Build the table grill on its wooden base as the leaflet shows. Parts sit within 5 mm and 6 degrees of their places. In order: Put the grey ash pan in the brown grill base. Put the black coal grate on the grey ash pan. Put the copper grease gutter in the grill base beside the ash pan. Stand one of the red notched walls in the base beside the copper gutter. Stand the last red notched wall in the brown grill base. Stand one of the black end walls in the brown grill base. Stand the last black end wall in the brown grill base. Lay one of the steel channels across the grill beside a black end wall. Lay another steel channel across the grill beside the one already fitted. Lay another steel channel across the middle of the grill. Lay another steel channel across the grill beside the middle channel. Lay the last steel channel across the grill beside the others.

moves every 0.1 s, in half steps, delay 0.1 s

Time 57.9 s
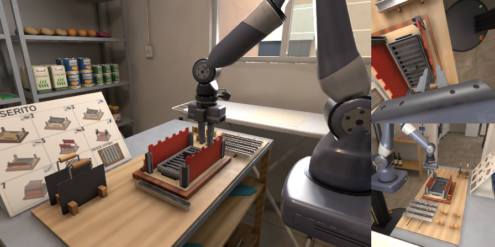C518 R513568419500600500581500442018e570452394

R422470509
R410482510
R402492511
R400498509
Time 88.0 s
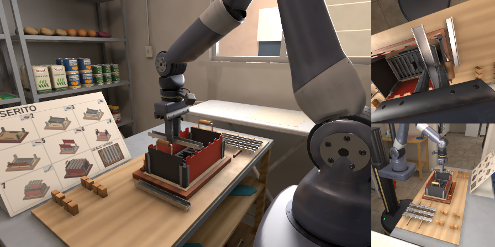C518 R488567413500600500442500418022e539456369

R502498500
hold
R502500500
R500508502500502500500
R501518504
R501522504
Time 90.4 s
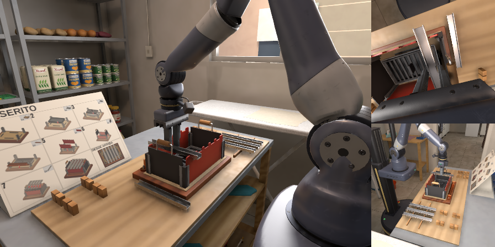C518 R488569414500600500442500419027e537457371

R507422503
R524434522
R546456543
R563476560
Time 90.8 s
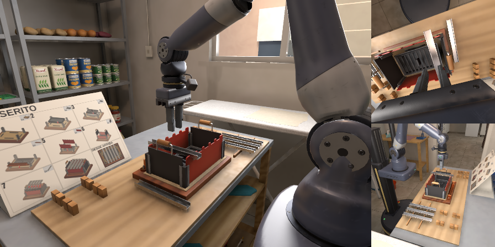C518 R493556418500600500442500419027e545453367

R569492567
R574502572
R574508572
R576512574
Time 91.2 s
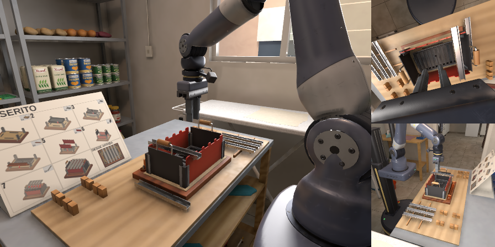C518 R508555434500600499442499419027e549454373

R578514576
R578514574
R578514576
R576518574
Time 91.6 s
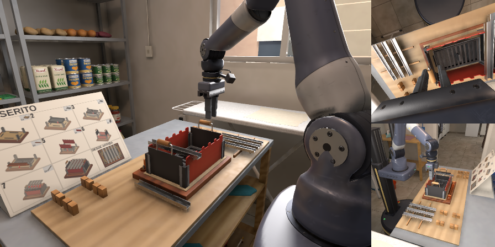C518 R525558451499600499442499419027e553457383

R574524572
R569536567
R563550560
R554566552
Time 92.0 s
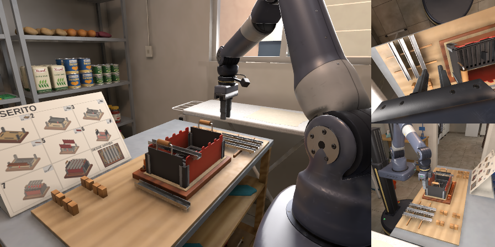C518 R540567466500600499442499419027e558464396

R541576539
R527580526
R517578515
R507560507
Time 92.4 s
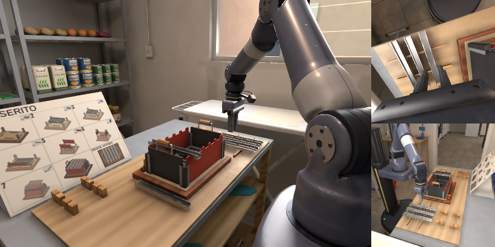C518 R547584473500600499442499419027e559474407

R502540502
R500516498
hold
hold
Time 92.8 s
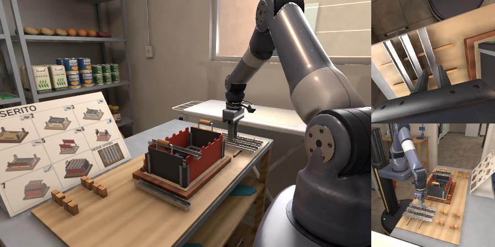C518 R547590473500600500442500419027e559477409

hold
R502510498500498502509
R501524496502498502500
R500536498
R498540498
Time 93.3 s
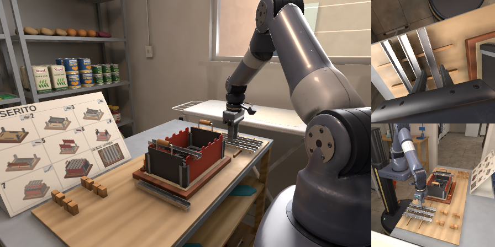C518 R547593473499600500442500418036e559478411

R500530498
R502516498
hold
hold
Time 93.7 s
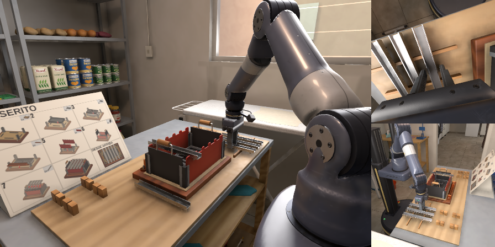C518 R547599473499600501442500418036e558481413

hold
R500498498500500500464
hold
hold
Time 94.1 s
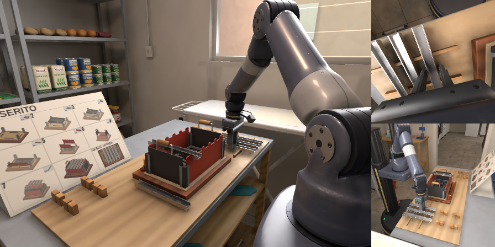C518 R547599473499600500442500418024e558481413

hold
hold
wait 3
R500466498
R500434498
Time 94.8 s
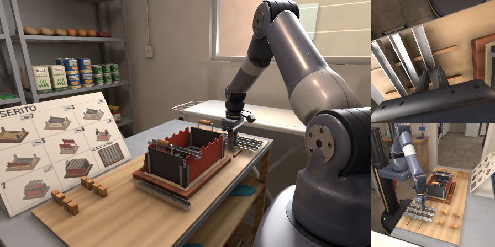C518 R547599473499600500442500418022e558480412

R497418494
R494418491
R490418488
R485420482
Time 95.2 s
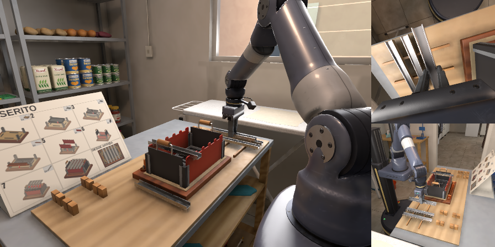C518 R546581472499600501442500418022e559471403

R475422472
R465426463
R454436455
R444450445
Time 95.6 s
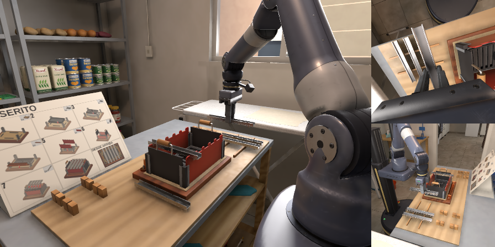C518 R539565465499600501442500418022e557462392

R436468436
R431482431
R429494429
R429500429
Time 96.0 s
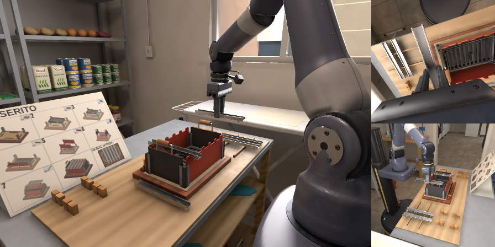C518 R525559451500600501442500418022e553457382

R426502428
R426504428
R429508429
R429510431
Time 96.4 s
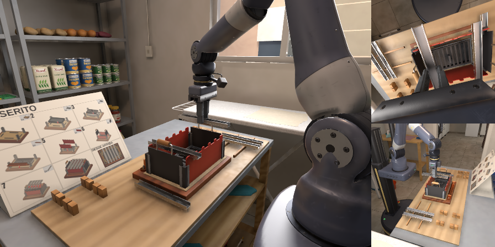C518 R509560435500600501442500418022e548455375

R434516436
R444522445
R465524463
R483520483
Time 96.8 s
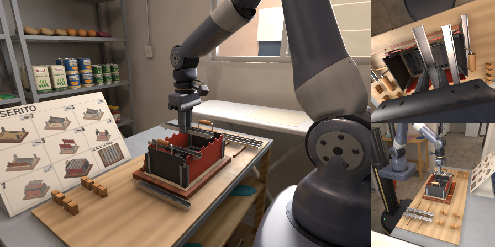C518 R495564422500600501442500418022e542456372

R495510495
hold
R502498500
hold
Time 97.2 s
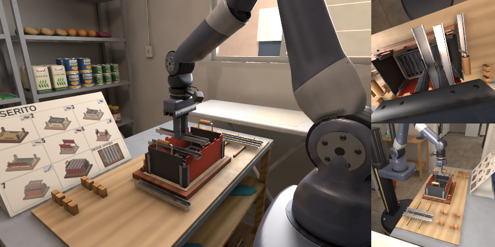C518 R494567421499600500442500418022e541456372

R502500500
R501508504
R499518506
R499524504500502502500
R500524500
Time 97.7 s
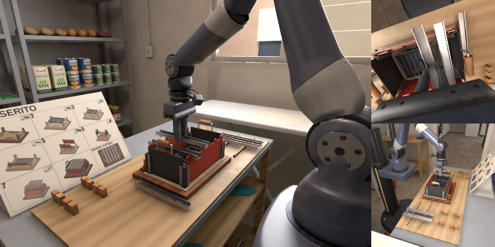C518 R493570422499600500442500419022e539457374

R502520500500500500500
R502516500
R500512500
R500508500
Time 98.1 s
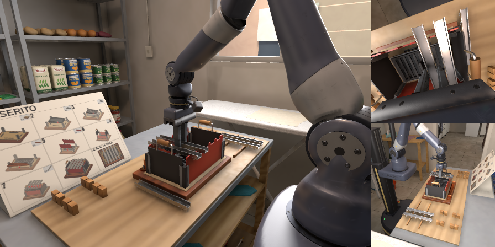C518 R493575422499600500442500419022e538459376

hold
hold
R502502500500500500510
R502502500500500500507
hold
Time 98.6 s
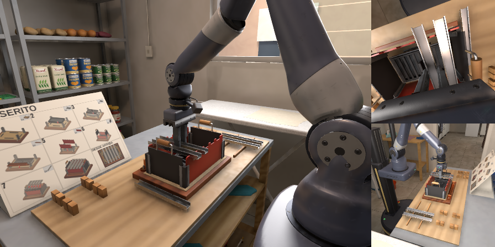C518 R493575422499600500442500419029e537459376

hold
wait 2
R502468500
R507440503
R524434522
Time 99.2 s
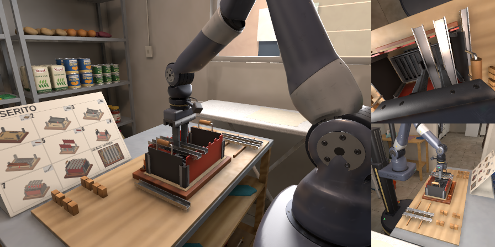C518 R493571422499600500442500419029e540457374

R544448543
R561464558
R571478567
R574490572
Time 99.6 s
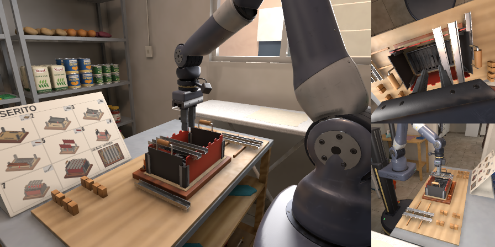C518 R504561432499600500442499419029e547455375

R578496576
R578498578
R578498578
R581500579
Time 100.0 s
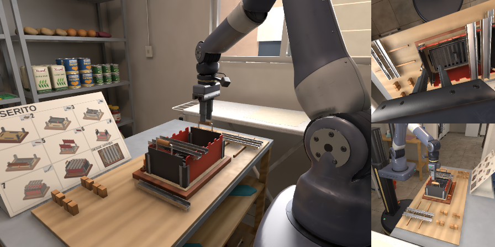C518 R520560449499600500442499419029e552458384

R578500576500500498500
R578504576
R576512574
R574528572
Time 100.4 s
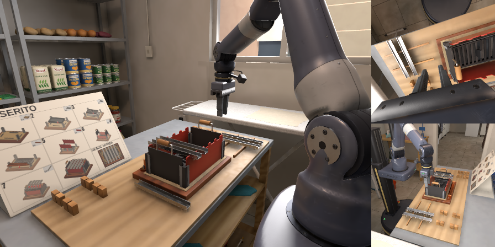C518 R537561466499600499442499419029e558464395

R566544566
R554564554
R542580541
R527586526
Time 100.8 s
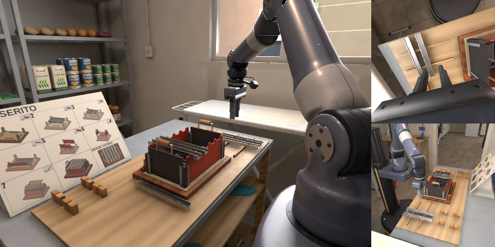C518 R551572480499600499442499419029e562474408

R515584514
R507564505
R502540502
R500516500
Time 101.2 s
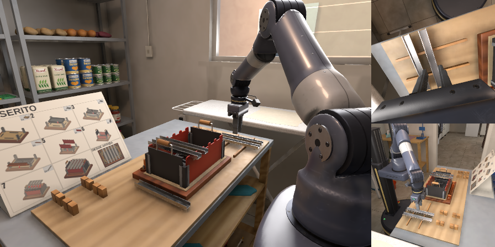C518 R554588483499600500442499419029e562482414

R500504498
hold
hold
hold
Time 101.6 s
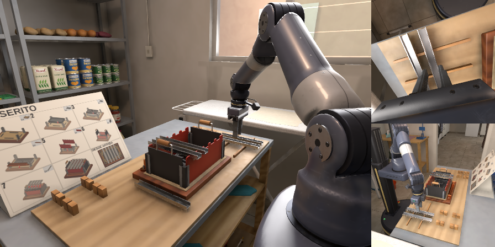C518 R554590483499600500442499419029e562482414

hold
R499510496500498500507
R499524494
R501534496
R502540498
R500530498
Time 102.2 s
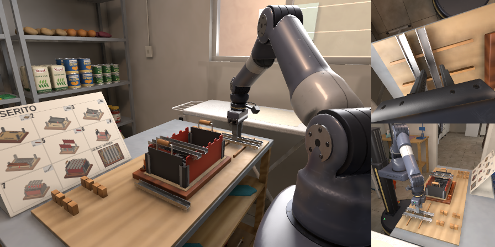C518 R554596482499600500443499418036e562485417

R500516498
hold
hold
hold
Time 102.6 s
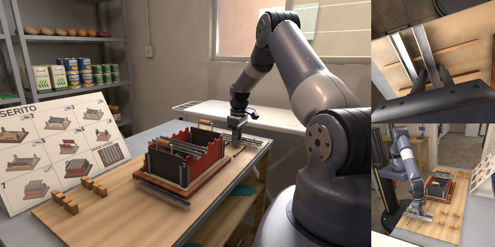C518 R554599482499600500443499418036e562487417

hold
R500498498500500500464
hold
hold
hold
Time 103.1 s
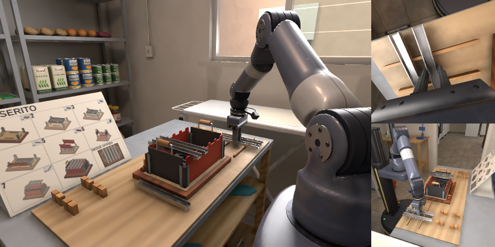C518 R554599482500600500443499418022e562486417

hold
hold
R500468498
R500436498
R497420494
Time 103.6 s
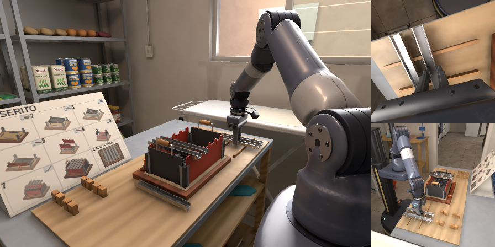C518 R554595482499600500443500418022e562483415

R494418489
R487418484
R480416479
R471422471
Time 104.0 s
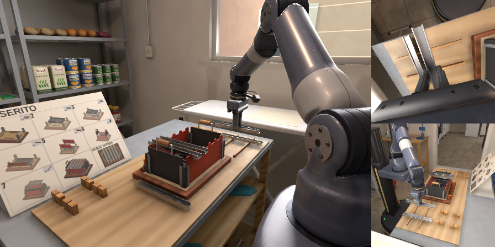C518 R551577480499600500443500418022e561473407

R463428460
R451440450
R441452441
R433466432
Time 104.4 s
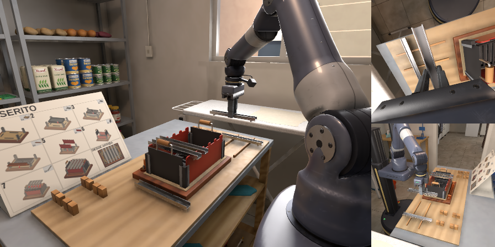C518 R542563471500600500443500418022e558464395

R431480429
R424490426
R425494428
R426494428
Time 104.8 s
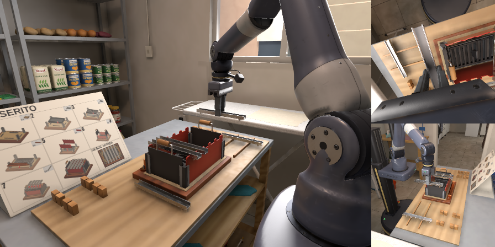C518 R526559455500600500443500418022e553458385

R428496427
R426502428
R428508427
R436518436
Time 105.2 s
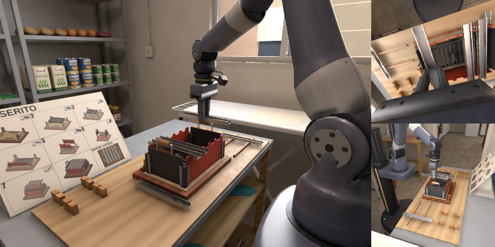C518 R510559439500600500443500418022e547456377

R446526446
R466530465
R487524486
R497514496
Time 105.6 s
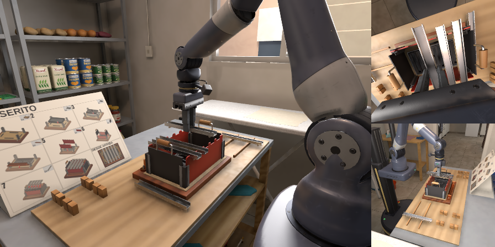C518 R500565429500600500443500418022e543457376

hold
hold
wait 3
R502498502
hold
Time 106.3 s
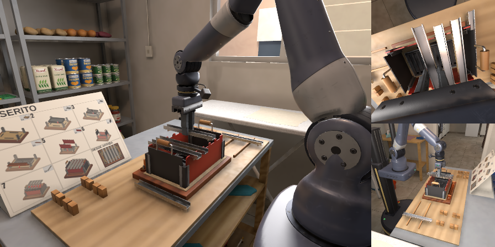C518 R500566429500600500443499418022e543457376

hold
hold
R500508500502502500500
R498520500
R498524500502502498500
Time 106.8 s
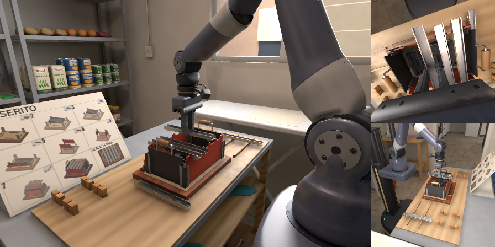C518 R500568429500600500442500419022e542458377

R500524500
R502522500
R502516500
R502512500
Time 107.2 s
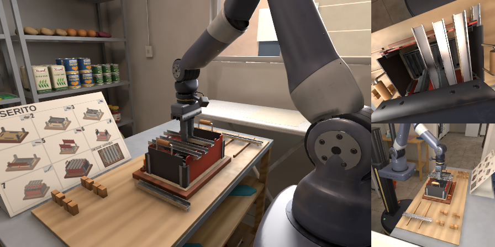C518 R499573430501600501441501419022e540460379

R502508500
R502504500
hold
hold
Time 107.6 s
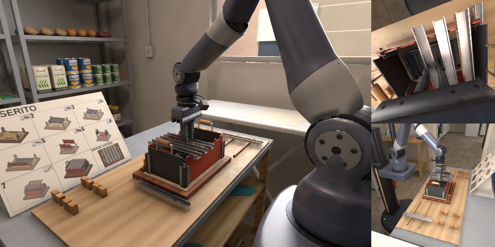C518 R499575430501600501441501419022e539460380

R502500498500500500510
R502500498500500500507
hold
R500500500
hold
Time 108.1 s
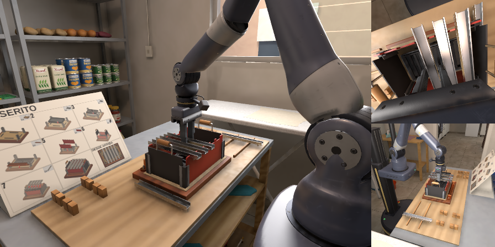C518 R499575430501600501441501419029e539460380

hold
hold
R502468500
R507440503
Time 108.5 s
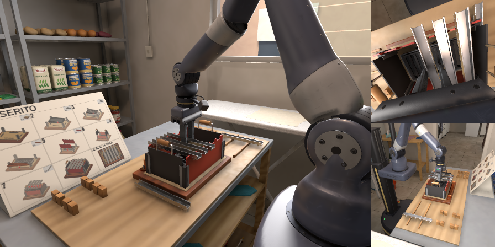C518 R499573430501600501441501419029e540459379

R524438520
R539450540
R554466552
R563478560
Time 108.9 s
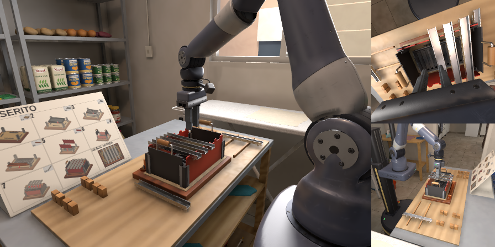C518 R507561437501600501441501419029e546457378

R569488567
R569494569
R571496571500500500500
R573498570
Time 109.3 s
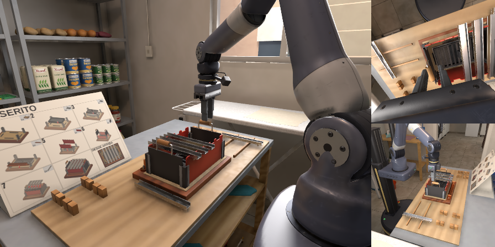C518 R522560452500600500441500419029e551459385

R573500570
R573500570
R574498572500500500500
R571502571
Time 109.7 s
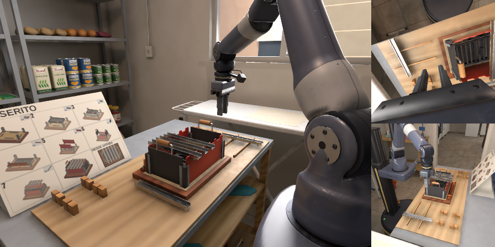C518 R538560468500600500442500419029e557464395

R571510569
R568520565
R561534560
R554550555
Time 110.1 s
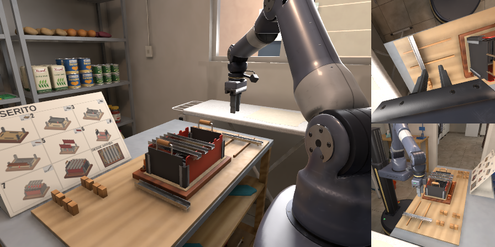C518 R553564484500600499442499419029e562473406

R544566543
R536578532
R522580521
R512576510
